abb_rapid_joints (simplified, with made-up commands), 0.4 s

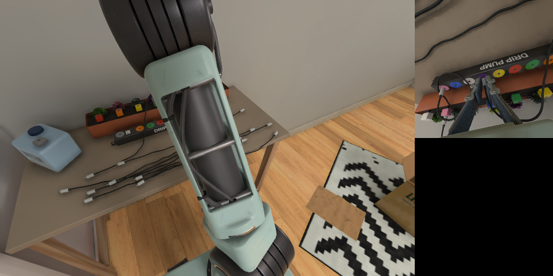R joints -20 26 -33 111 48 18 -47, 624 -71 849, 54 -6 -84, 5 100 -4, 11. Torso joints 210. Base. Camera -8 100 1348, 63 -30 -71, -43 -90 0
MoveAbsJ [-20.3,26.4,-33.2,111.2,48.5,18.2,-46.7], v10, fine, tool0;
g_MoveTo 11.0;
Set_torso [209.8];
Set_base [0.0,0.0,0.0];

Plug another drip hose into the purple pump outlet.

MoveAbsJ [-1.8,26.1,-17.7,109.5,54.6,23.2,-72.8], v200, fine, tool0;
g_MoveTo 0.0;
Set_base [0.1,0.0,0.0];
